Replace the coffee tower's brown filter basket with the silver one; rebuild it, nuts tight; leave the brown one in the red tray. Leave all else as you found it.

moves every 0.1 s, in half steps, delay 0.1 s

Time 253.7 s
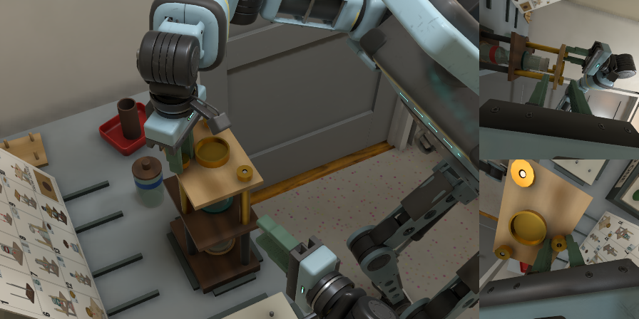C549 R477695420500600500450500413026e500659491 L509697391437500578500400501036e612715319

R499504502498608499500
R501504503498608499500e503488505
R501504503500608500500
R501504503500608500500
R501504503501608498500e506488502
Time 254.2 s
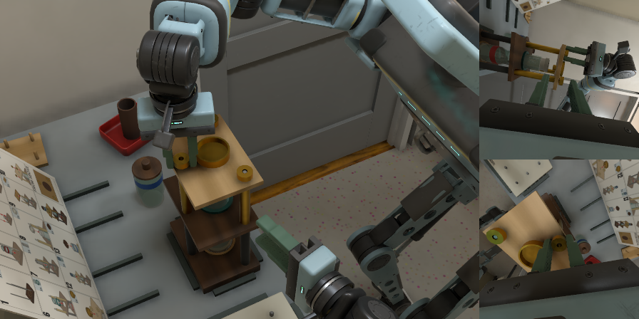C549 R477695419500600500400500497026e501656492 L509697391437500578500400501036e612715319

R501504503501608498500
R501502503501608498500
R501502503501608498500e506486502
R502502501501608498500
R502502501499608497500
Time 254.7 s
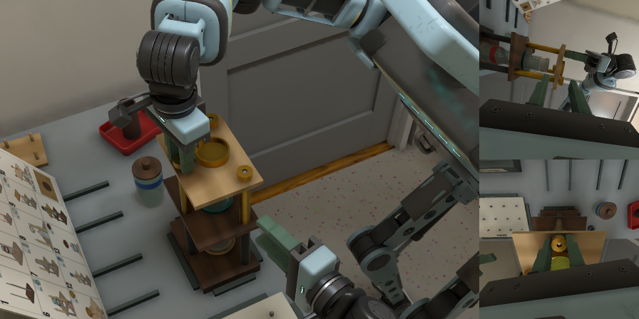C549 R477695420500600500455500589026e503652492 L509697391437500578501400501036e612715319

R502502501498608499500e508484503
R502502501498600499500
R502502501498564499500
hold
hold
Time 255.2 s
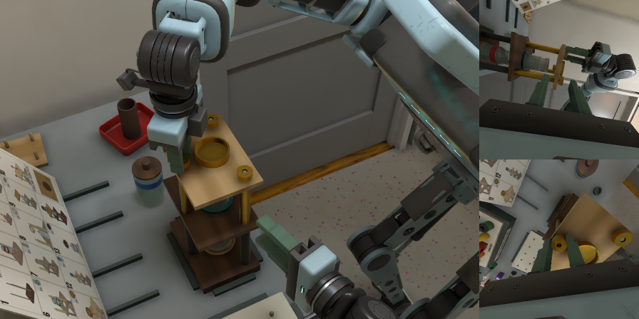C549 R477695420500600500530500595026e504649492 L509697391437500578500400501036e612715319

hold
R500500500500500500500
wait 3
R502502501500450500510
R502502501500400500507
R502498501500384500500e494512500
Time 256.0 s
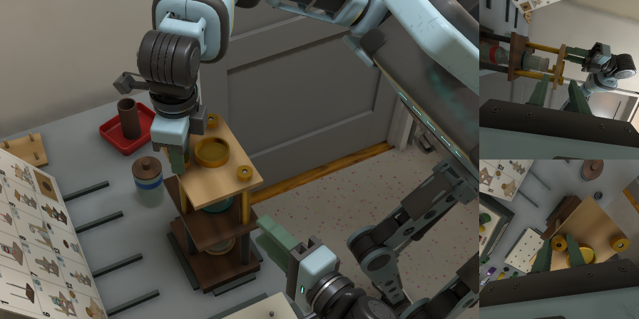C549 R477695420500600500495500600035e503652492 L509697391437500578500400501036e612715319

R500490500500384500500
R500484500500384500500e497506495
R500484500502384501500e498506493
R500488500500382500500e497506495
R500494500500382500500e497508497
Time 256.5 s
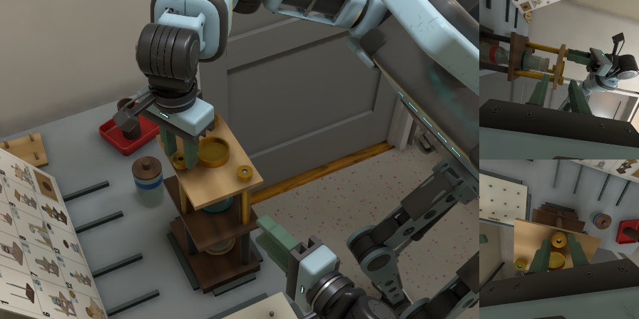C549 R477692420500600500408500540033e502653491 L509697391437500578500400501036e612715319

R500498500500384500500
R500500500502384501500
R500500500499382502500e496508501
R500500500499382502500
R500500500500384500500
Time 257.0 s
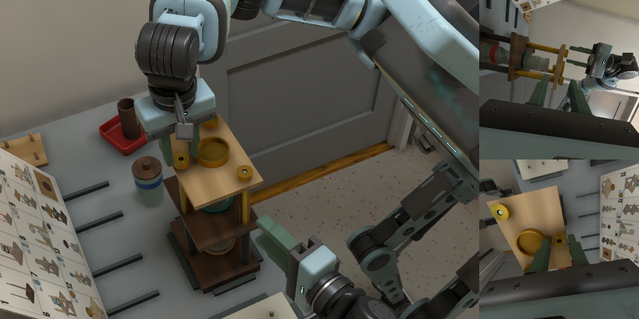C549 R477691420500600500417500444033e501656491 L509697391437500578500400501036e612715319

R500502500502384501500e497510497
R500506500500382500500
R500510500500384500500e496512501
R500516500500384500500e495514503
R500516500499382502500e493514502
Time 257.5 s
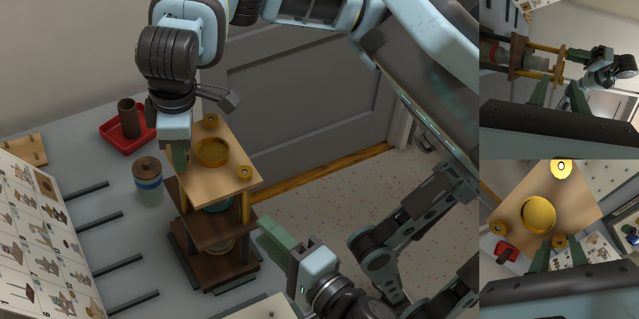C549 R477693420500600500514500401033e500660490 L509697391437500578500400501036e612715319

R500514500499382502500e493516502
R500508500500392500486e496510499
R500502500500434500500
R500500500500478500500
hold
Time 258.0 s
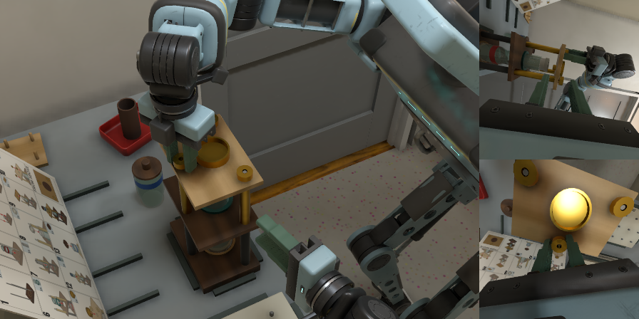C549 R477696420500600500584500446025e499663491 L509697391437500578500400501036e612715319

R500500500500508500500
R500498500500550500490e507478504
R500496500500594500500
R500496500500612500500e506482502
R500496500500616500500
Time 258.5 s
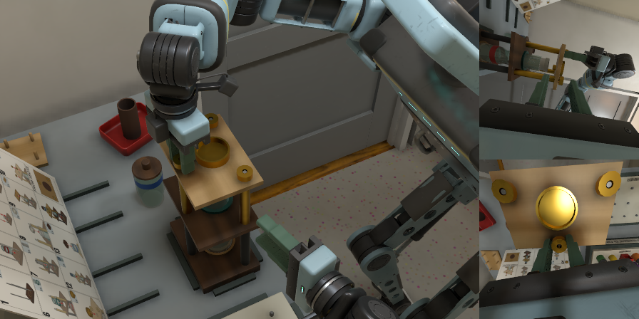C549 R477696420500600500540500408025e500659492 L509697391437500578500400501036e612715319

R500496500500618500500e506486502
R499496502500618500500
R499496502500618500500e506486502
R499496502500618500500
R499496502500616500500e508484503
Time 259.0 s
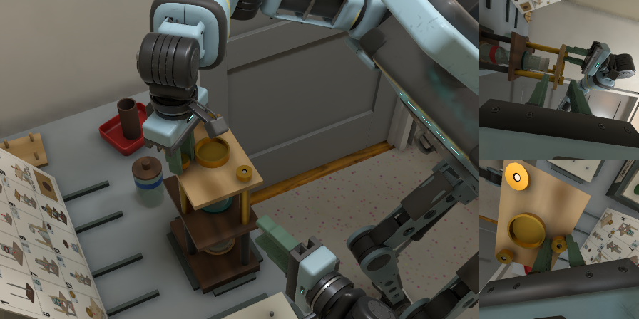C549 R477696419500600500435500424025e501656492 L509697391437500578500400501036e612715319

R499496502498616499500
R501496503500618500500e508484503
R501496503500616500500
R502496501500610500500
R502496501500604500500
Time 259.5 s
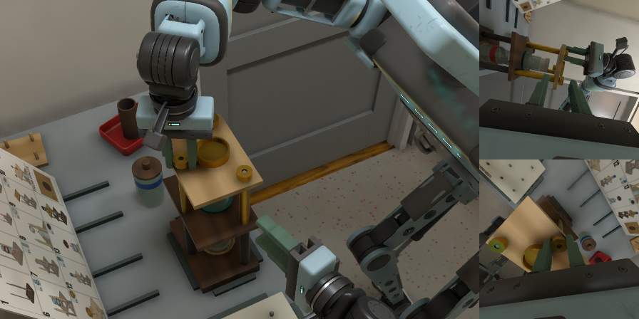C549 R477696420500600500401500513025e502653492 L509697391437500578500400501036e612715319

R502496501501606498500
R502496501499614497500e508484501
R502496501498616499500
R504496501500616500500
R503498499500616500500e511482499
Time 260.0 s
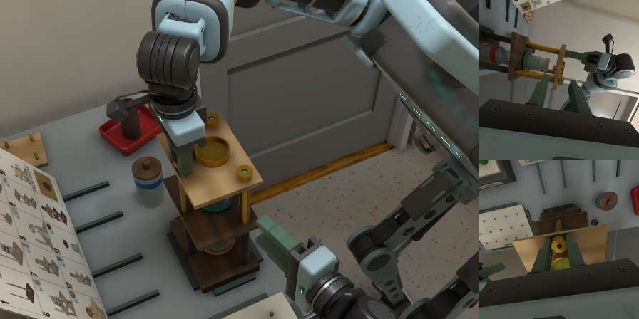C549 R477696420500600500463500593025e504650492 L509697391437500578500400501036e612715319

R503498499498616499500
R503496499498582499500
R503496499500534500500
hold
hold
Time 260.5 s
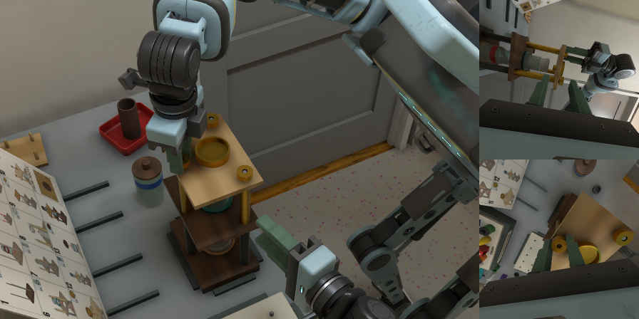C549 R477696420500600500532500595025e505647492 L509697391437500578500400501036e612715319

R502500501500500500500
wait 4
R500500500500500500500
hold
hold
hold
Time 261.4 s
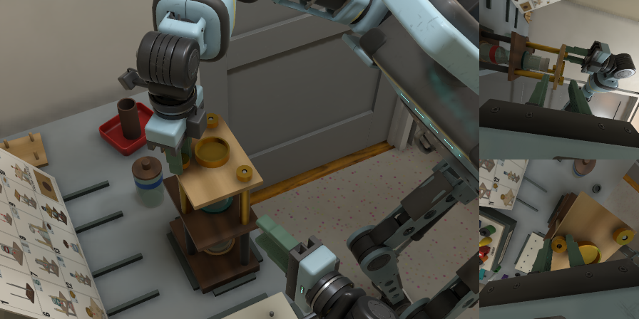C549 R477696420500600500533500594025e505647492 L509697391437500578500400501036e612715319

R504498501500448500510
R504496499500398500508
R503492499500382500500
R500490500500382500500
R499486502500384500500e496508499
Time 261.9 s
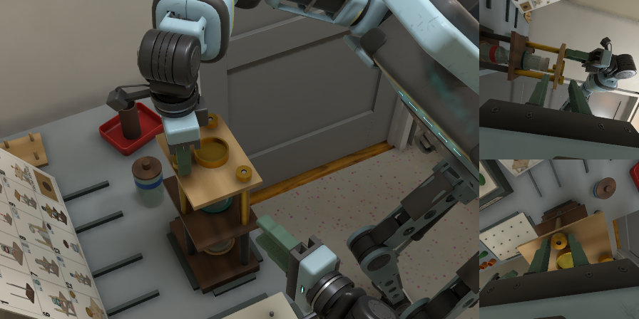C549 R477694420500600500453500588033e503652492 L509697391437500578500400501036e612715319

R499486502500384500500e499502496
R500488500500382500500e497506495
R501494498500382500500e496510494
R500498500501384503500
R500500500499384502500
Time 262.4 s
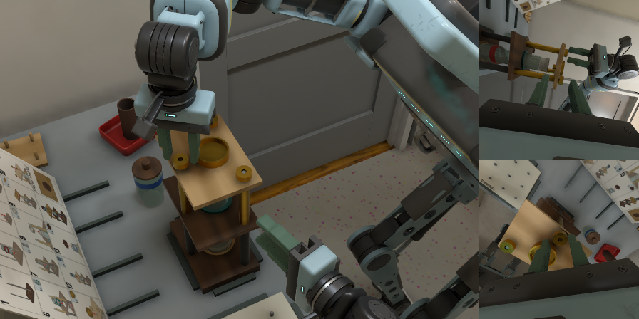C549 R477691420500600500400500507033e503653491 L509697391437500578500400501036e612715319

R500498500500384500500e496510499
R500500500502382501500
R500500500502382501500e499508497
R500502500500384500500
R500506500500384500500
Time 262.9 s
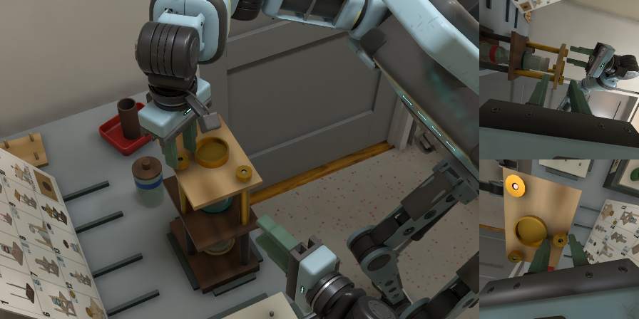C549 R477691420500600500459500409033e501657491 L509697391437500578500400501036e612715319

R500512500500384500500e495512503
R500516500500382500500e494512504
R500516500500382500500e494516504
R498512499500384500500e496514501
R498508499500392500486e496512499
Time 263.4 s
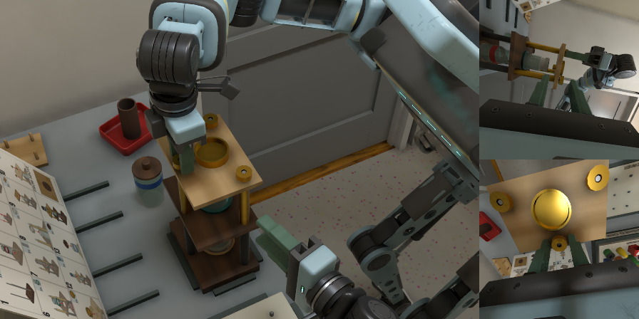C549 R477695420500600500564500423033e499661491 L509697391437500578500400501036e612715319

R500502500500432500500
hold
hold
R502500501500508500500
R502500501500550500500e506478506
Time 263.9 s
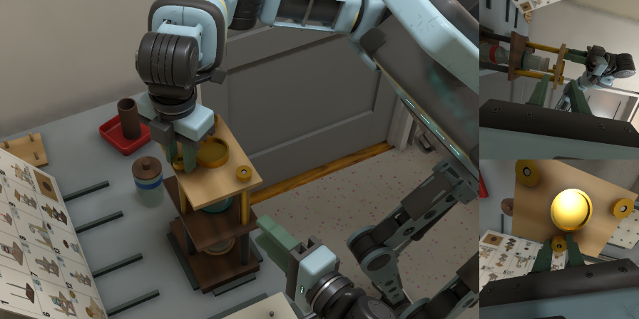C549 R477695420500600500584500445025e499662491 L509697391437500578500400501036e612715319

R502500501500594500490
R502500501500614500500e507480504
R500500500500616500500
R500500500500618500500
R502498501500618500500e505488504
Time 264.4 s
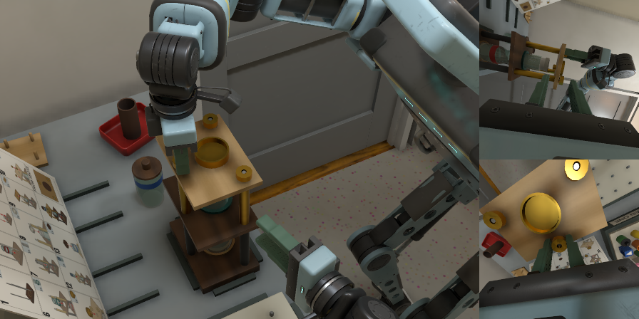C549 R477696420500600500508500400025e500658492 L509697391437500578500400501036e612715319

R501498503500616500500
R501500503500618500500e505488504
R499500502500618500500
R499500502500616500500e508484503
R501500503500610500500
